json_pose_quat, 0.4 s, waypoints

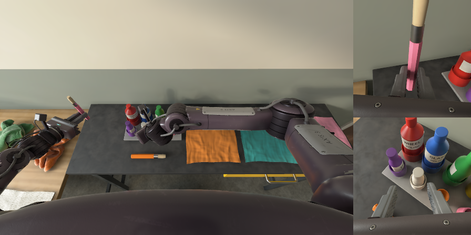R 439 137 980, 47 41 -78, 65 -76 0, 50. L 504 422 994, 88 -32 -34, -34 -94 0, 15. Base. Head 0 57. Camera 124 3 1569, 54 0 -84, 0 -100 0
{"right": {"position": [0.439, 0.137, 0.980], "rotation": [0.115, -0.885, -0.328, -0.309], "gripper": 0.050}, "left": {"position": [0.504, 0.422, 0.994], "rotation": [0.101, 0.807, -0.142, 0.564], "gripper": 0.015}, "base": [0.000, 0.000, 0.000], "head": [0.000, 1.002]}

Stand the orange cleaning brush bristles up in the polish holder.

{"right": {"position": [0.388, 0.126, 0.958], "rotation": [0.192, -0.778, -0.527, -0.284]}, "left": {"gripper": 0.009}, "head": [0.001, 1.001]}
